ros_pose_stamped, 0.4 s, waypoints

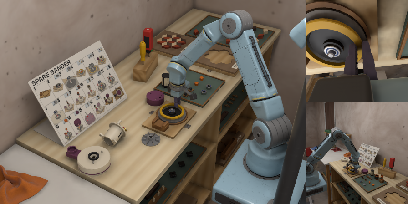R 513 -99 867, 0 0 -100, 0 -100 0, 8. Base. Camera -183 1172 1948, 44 -67 -60, -84 -54 -1
pose: {position: {x: 0.5132, y: -0.0994, z: 0.8665}, orientation: {x: 1.000, y: 0.000, z: 0.001, w: 0.000}}
gripper: {position: 0.0083}
base: {forward: 0.0000, left: 0.0000, turn_left: 0.000}

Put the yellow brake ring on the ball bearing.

pose: {position: {x: 0.5132, y: -0.0994, z: 0.8587}, orientation: {x: 1.000, y: 0.000, z: 0.001, w: 0.000}}
gripper: {position: 0.0000}
